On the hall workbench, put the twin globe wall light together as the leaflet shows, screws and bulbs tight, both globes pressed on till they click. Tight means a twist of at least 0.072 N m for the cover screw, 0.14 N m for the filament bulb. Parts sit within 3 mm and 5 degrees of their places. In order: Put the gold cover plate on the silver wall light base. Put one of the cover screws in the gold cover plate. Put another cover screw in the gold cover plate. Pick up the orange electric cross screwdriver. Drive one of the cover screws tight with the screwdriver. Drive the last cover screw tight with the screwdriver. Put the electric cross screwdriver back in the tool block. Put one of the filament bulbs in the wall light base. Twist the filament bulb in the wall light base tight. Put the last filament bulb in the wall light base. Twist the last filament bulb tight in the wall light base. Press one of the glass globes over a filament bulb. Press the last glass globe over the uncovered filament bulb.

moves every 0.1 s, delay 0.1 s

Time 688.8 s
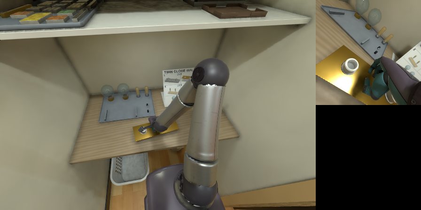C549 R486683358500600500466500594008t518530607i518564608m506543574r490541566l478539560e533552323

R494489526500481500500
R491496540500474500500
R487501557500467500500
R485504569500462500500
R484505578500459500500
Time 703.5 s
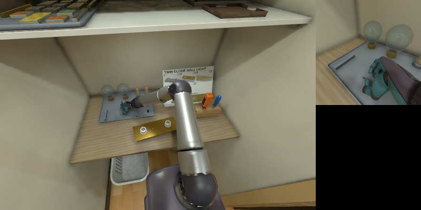C549 R424688396449581471451500587009t518530606i518564608m506544574r490540566l478539560e520590349

hold
hold
hold
R499504500501499500500
R497508500501498500500
R496511500501496500500
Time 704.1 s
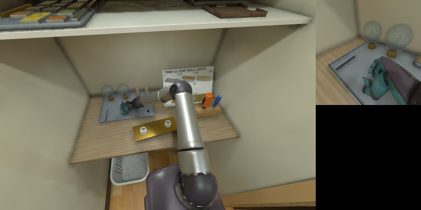C549 R424688396448581471451500587009t518530606i518564608m506544574r490540566l478539560e521591349

R496511499
R498508499500497500500
hold
hold
hold
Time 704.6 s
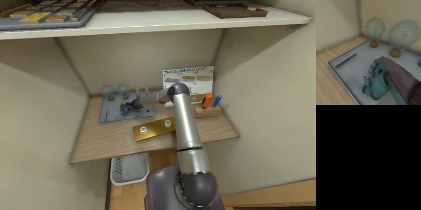C549 R422692396450581469448500585009t518530606i518564608m506544574r490540566l478539560e519594350

hold
R501500499
R501502499
R501503499
R501504500
R501504500
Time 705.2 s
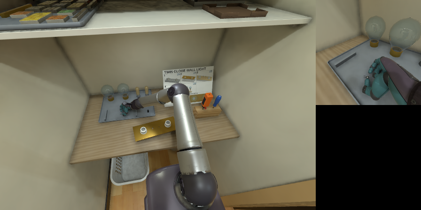C549 R422693396450581469448500585009t518530606i518564608m506544574r490540566l478539560e519595350

R501504500
R501499499
Rr500501500l501500500
hold
hold
